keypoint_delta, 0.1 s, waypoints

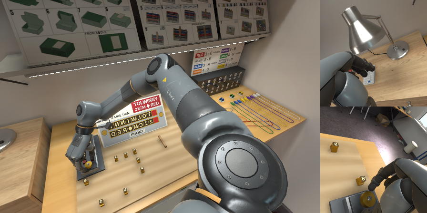R -302 553 337, 0 100 1, -39 1 -92, 22, tips 17 20 123, 26 72 125, 6 45 71, -13 41 64. L -534 192 79, 0 100 0, 78 0 -63, 96, tips 17 13 122, 29 -106 123, 6 -107 125, -18 -107 121. Base. Head -51 38. Camera 1494, 0 61 79, 100 0 0

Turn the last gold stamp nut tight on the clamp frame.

R499499497473501495528501501t500500500i499499500m500499503r500500502 L500500499 B500500500 E501500
